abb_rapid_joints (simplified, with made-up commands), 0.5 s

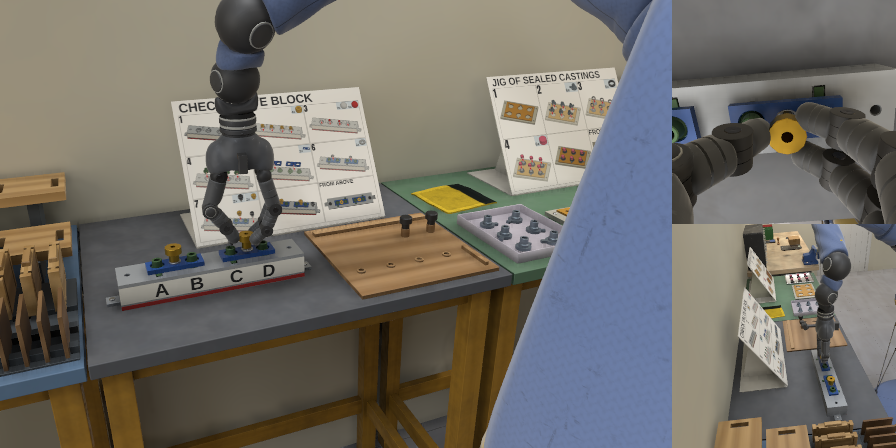R joints 122 13 -127 105 -55 22 -61, 739 5 93, 1 0 -100, -52 -86 0, 14, tips 0 -20 177, 15 17 178, -15 17 178. Torso joints 639. Camera -52 579 520, 65 -65 -39, -71 -70 0
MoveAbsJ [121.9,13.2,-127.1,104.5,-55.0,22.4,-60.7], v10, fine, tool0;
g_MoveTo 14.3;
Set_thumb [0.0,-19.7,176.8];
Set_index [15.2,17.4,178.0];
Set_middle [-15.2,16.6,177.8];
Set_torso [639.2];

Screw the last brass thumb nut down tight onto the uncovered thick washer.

MoveAbsJ [117.2,16.1,-120.1,103.8,-63.2,19.5,-5.0], v60, fine, tool0;
g_MoveTo 0.0;
Set_thumb [0.0,-6.1,171.6];
Set_index [15.2,8.6,175.0];
Set_middle [-15.2,10.2,175.7];
